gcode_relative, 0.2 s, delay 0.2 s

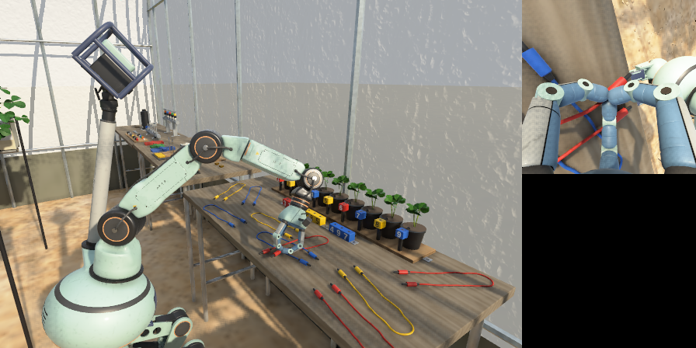R 384 -311 32, -56 -14 -82, -62 73 29, 2, tips 0 -9 133, 6 4 129, -9 6 133. Base. Camera -121 -1027 561, 50 82 -30, 85 -52 -1

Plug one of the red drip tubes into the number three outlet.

G91 G1 X0.0 Y0.0 Z0.0 A0.0 B0.0 C0.0 S0.0
